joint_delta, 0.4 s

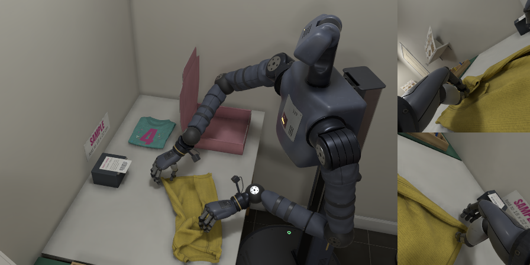R joints 39 47 -70 102 16 -50 59, 539 -181 29, 10 2 -99, 97 20 11, 39, tips 15 20 124, 21 74 126, 4 74 125, -13 74 122, -28 75 109. L joints -11 13 -44 110 -65 -59 74, 436 83 44, 56 10 -82, -81 -14 -57, 0, tips 13 -42 124, 21 -48 125, 6 -49 125, -13 -47 121, -27 -49 110. Torso joints 728. Base. Camera 639 1026 1264, -15 -76 -63, -98 19 0

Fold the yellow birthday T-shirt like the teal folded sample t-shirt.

R502493495482512511488501t500500500i500500500m500500500r500500500l501500501 L500500500500500500500501t508459475i497523488m498512494l500500500 B500500500
